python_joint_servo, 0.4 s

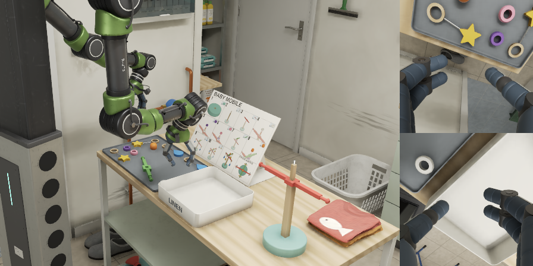R joints 4 -5 95 27 -111 54, 403 -208 130, 7 -9 -99, 60 -79 11, 41, tips 0 -30 146, 12 29 147, -12 28 146. L joints 0 39 36 0 -115 0, 600 221 165, 0 0 -100, -100 0 0, 45, tips 0 32 145, 12 -30 146, -12 -30 146. Torso joints 816. Base. Camera -867 -1222 964, 74 54 -40, 60 -80 3
right.servo_j([0.068, -0.086, 1.650, 0.463, -1.929, 0.934])
right.gripper.move(0.041)
right.move_thumb(0.000, -0.030, 0.146)
right.move_index(0.012, 0.029, 0.147)
right.move_middle(-0.012, 0.028, 0.146)
left.servo_j([0.000, 0.684, 0.634, 0.000, -2.016, 0.001])
left.gripper.move(0.045)
left.move_thumb(0.000, 0.032, 0.145)
left.move_index(0.012, -0.030, 0.146)
left.move_middle(-0.012, -0.030, 0.146)
torso.move(0.816)
base.move(0.000, 0.000, 0.000)

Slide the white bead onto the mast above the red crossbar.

right.servo_j([-0.153, 0.034, 1.326, 0.328, -1.929, 0.543])
left.move_index(0.012, -0.031, 0.146)
left.move_middle(-0.012, -0.031, 0.146)
